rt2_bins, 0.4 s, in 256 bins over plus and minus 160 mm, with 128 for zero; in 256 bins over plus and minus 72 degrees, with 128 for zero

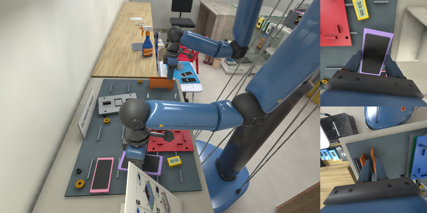R 337 -229 101, 0 0 -100, -1 100 0, 18. L 485 272 83, -5 1 -100, 19 98 0, 67. Base. Camera 470 555 593, -9 -73 -68, -100 6 6

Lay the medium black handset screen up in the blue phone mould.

0 128 128 128 128 128 128 207 109 68 167 128 126 134 90 128 128 128
